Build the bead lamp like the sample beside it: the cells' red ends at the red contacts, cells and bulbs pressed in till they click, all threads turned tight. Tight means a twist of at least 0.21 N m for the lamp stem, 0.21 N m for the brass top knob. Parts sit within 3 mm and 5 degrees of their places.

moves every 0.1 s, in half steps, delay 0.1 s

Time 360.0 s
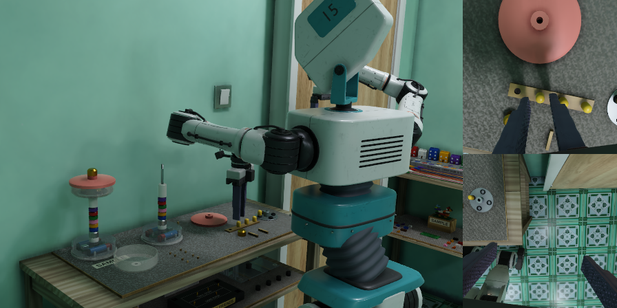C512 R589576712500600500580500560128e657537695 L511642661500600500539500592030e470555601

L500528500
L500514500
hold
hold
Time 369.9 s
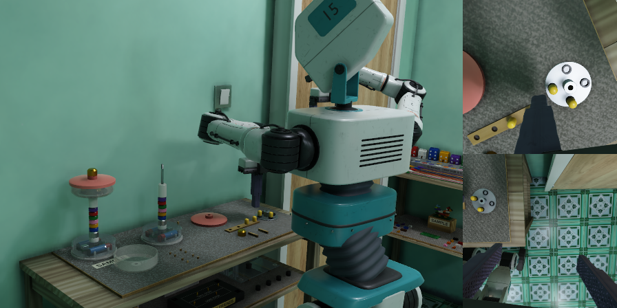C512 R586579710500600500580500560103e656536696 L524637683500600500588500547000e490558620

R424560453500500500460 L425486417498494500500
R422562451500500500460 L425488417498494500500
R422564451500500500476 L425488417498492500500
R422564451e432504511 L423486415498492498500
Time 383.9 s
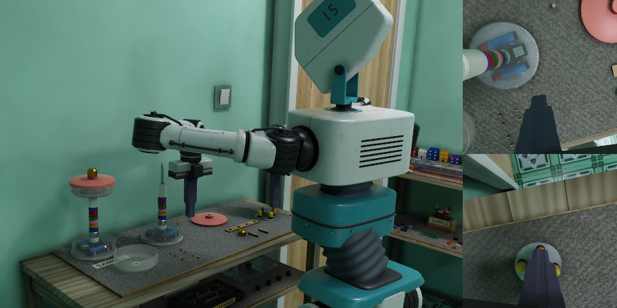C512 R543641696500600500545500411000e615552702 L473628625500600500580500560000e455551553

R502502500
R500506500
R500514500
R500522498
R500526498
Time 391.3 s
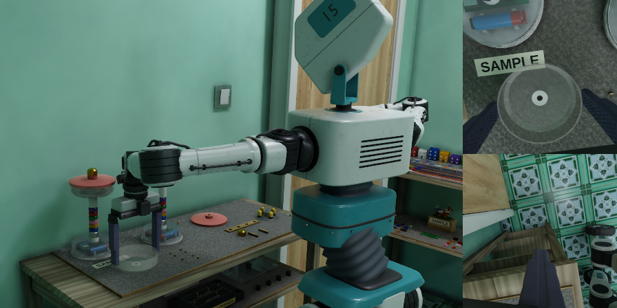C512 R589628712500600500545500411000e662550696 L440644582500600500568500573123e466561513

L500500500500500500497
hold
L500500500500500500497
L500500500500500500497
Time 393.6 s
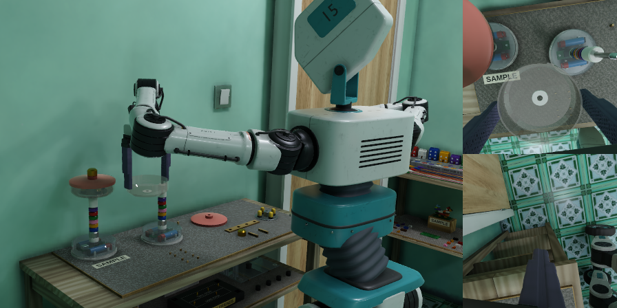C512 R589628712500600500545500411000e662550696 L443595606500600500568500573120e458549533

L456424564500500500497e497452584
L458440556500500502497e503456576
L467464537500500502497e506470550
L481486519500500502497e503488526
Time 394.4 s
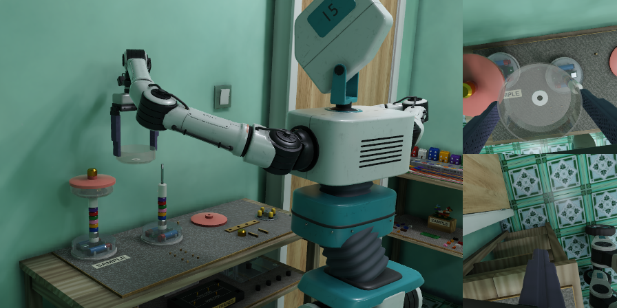C512 R589628712500600500545500411000e662550696 L433579620500600500568500573120e458537555

L500500498500500500500
L500500498500500500497
L500500500500500500497
L506500506
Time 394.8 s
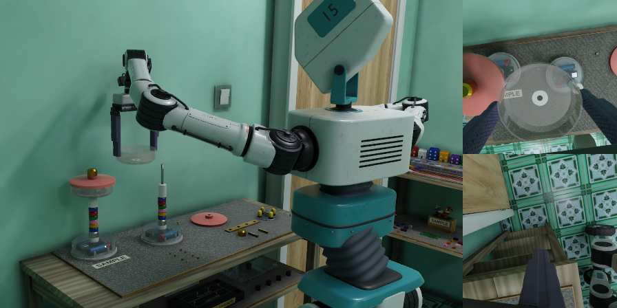C512 R589628712500600500545500411000e662550696 L433579620500600500568500573120e458537554

L518500511
L533500521
L547500530
L553502534
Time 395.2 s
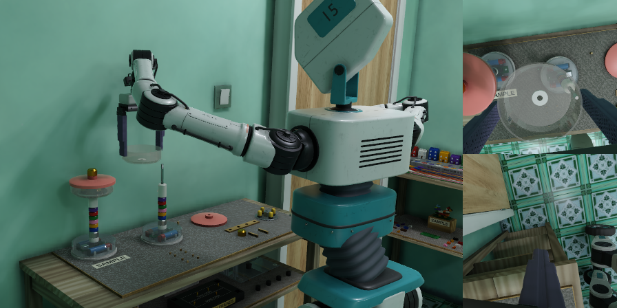C512 R589628712500600500545500411000e662550696 L438579624500600500568500573120e458537556

L555502536
L547504530
L535508521
L520514511
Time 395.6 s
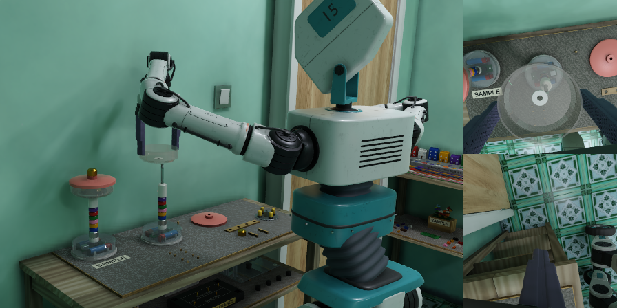C512 R589628712500600500545500411000e662550696 L449580631499600500568501573120e458536560

L508518504
L500522500
L498526500
L500526500
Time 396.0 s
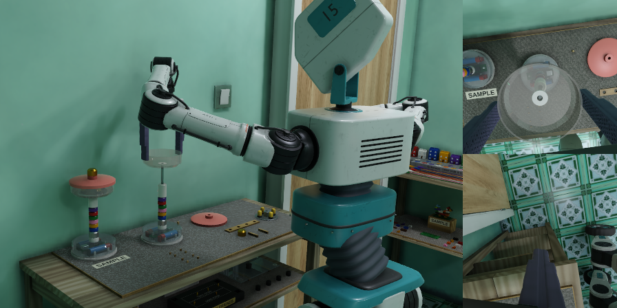C512 R589628712500600500545500411000e662550696 L451584632500600500568500573120e458538560

L500520500
L500512500
L500504500500500500497
L500500500500500500497
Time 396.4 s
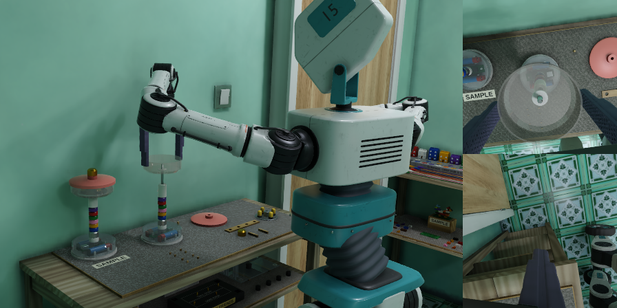C512 R589628712500600500545500411000e662550696 L451588632500600500568500573120e457540559

hold
L500500500500500500497
L500500500500500500497
L500498500500500500497
L500498500500500500497
L500500500500500500497
L500500500500500500497
L500500500500500500497
L500506500500500500497e502494496
L500520500500500500497
L500534500
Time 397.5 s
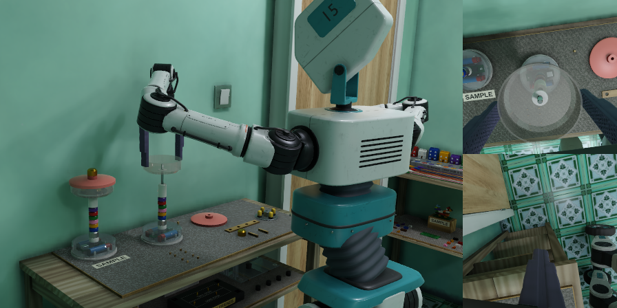C512 R589628712500600500545500411000e662550696 L451589632500600500568500573120e457539559

L500548500500500500497
L500544500500500500510
L500528500
L500512500
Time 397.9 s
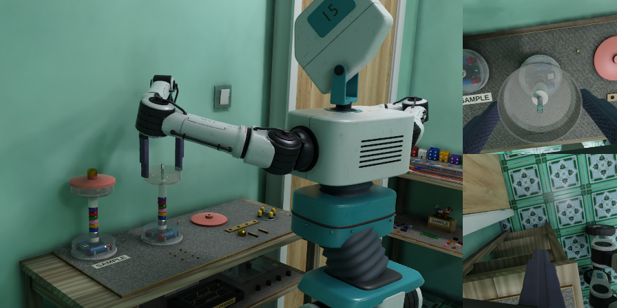C512 R589628712500600500545500411000e662550696 L451598632500600500568500573120e457543558

hold
hold
hold
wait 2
L500488500
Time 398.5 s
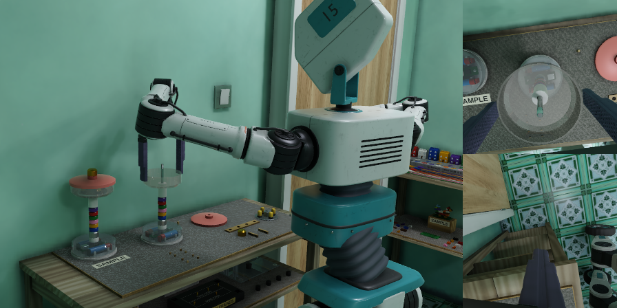C512 R589628712500600500545500411000e662550696 L451599632500600500568500573128e456543558

L502474500500498500500
L510452500500494500500
L520436503500488500500
L539442516500484500500
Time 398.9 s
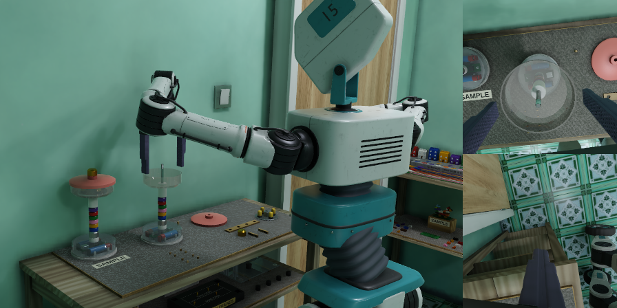C512 R589628712500600500545500411000e662550696 L452592632500600500566500575128e457541558

L557460532500482500460
L574486549500484500460e514476547
L582506561500488500460e516480559
L587518565500492500460e519488565
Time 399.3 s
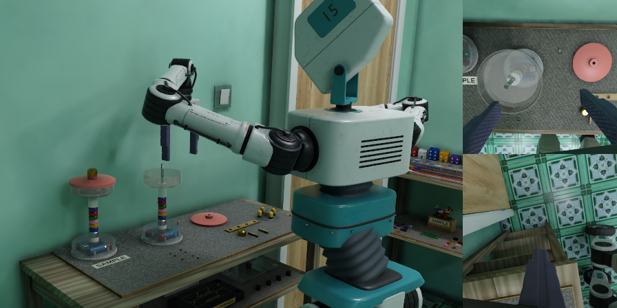C512 R589628712500600500545500411000e662550696 L466585640499600500556500583109e459536566

L589522563500494498460e521492567
L584532561500494498500
L582540559
L580550557
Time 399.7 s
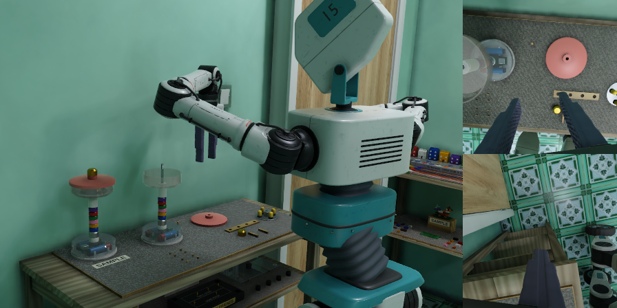C512 R589628712500600500545500411000e662550696 L485591654500600499551501586058e464534581

L578552555502498500500
L578556555
L576558555502496498500e539516565
L574560555502492498500
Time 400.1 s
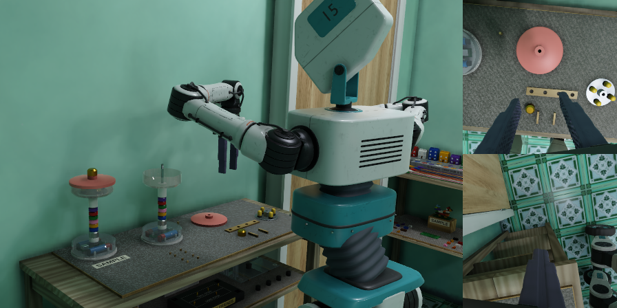C512 R589628712500600500545500411000e662550696 L503603666500600499550501586058e471537597

L572560553502488500500
L572562555500486500500
L570564555500484500500
L570564555502484500500
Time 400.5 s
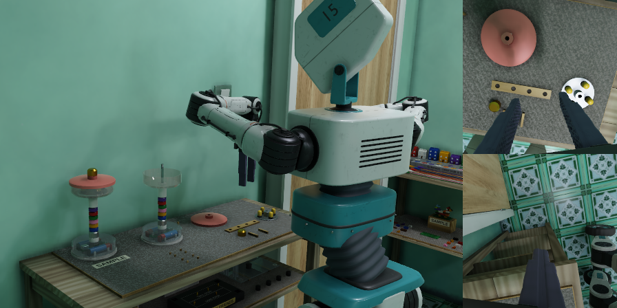C512 R589628712500600500545500411000e662550696 L519617679500600499542501591058e482543611

L570564555504486500500
L562562550502488500500
L552558540502490500500
L533544527502492500500
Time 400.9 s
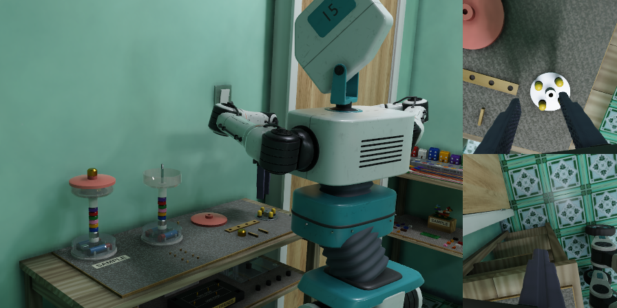C512 R589628712500600500545500411000e662550696 L534631690500600499532501595058e498552623

L515526513
L504512504
hold
hold
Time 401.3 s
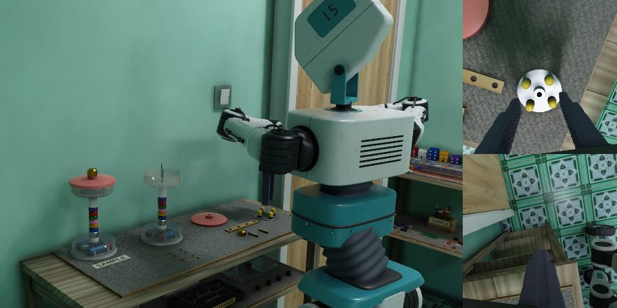C512 R589628712500600500545500411000e662550696 L537636692500600500529500596058e504556627

hold
hold
L498508500
L498518500
L498534500
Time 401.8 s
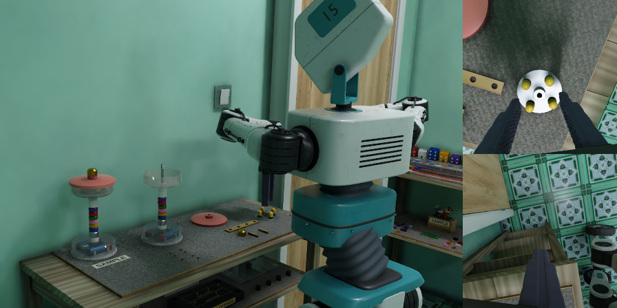C512 R589628712500600500545500411000e662550696 L537637692500600500529500596058e503557626

L498542500
L498538500
L500526502
L502514500
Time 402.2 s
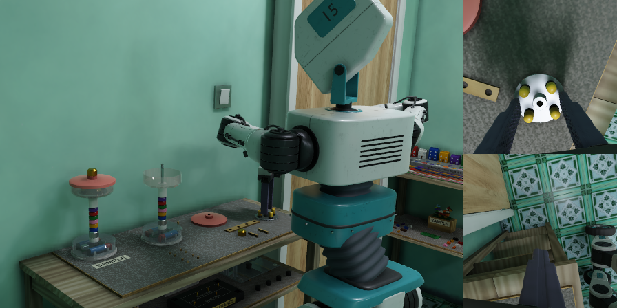C512 R589628712500600500545500411000e662550696 L536645692500600500529500596058e504561627

L500504500
hold
L500500500500498500460
L500500500500498500460
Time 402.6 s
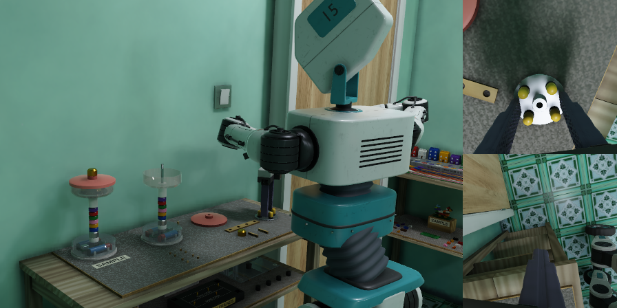C512 R589628712500600500545500411000e662550696 L536646692500600500529500596058e504562627

L500500500500500500460
hold
L500500500500500500460
L500500500500500500479
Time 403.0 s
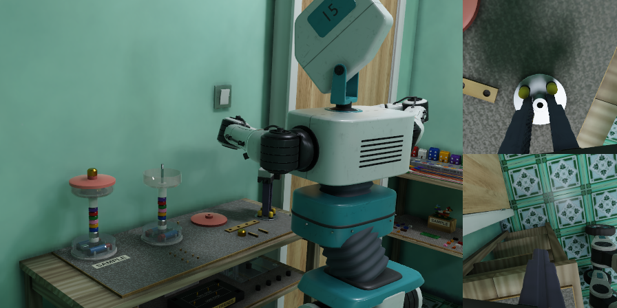C512 R589628712500600500545500411000e662550696 L536647692500600500529500596022e504562627

hold
hold
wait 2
L498490500
L494478496
